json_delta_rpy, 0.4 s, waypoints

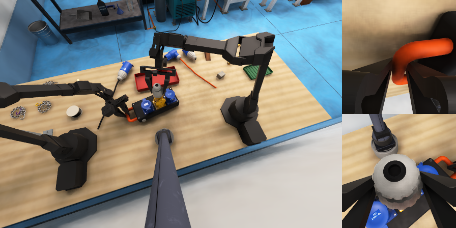R 189 -14 189, -62 23 -75, 34 94 1, 49. L 172 181 30, -45 -37 -81, 27 -92 28, 15. Camera -105 -12 642, 35 -8 -93, -22 -98 0

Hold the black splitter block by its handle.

{"right": {"position": {"x": 0.6, "y": 0.3, "z": -1.6}, "rotation": {"roll": -0.1, "pitch": 0.1, "yaw": 1.5}, "grip": 0.59}, "left": {"grip": 0.08}}
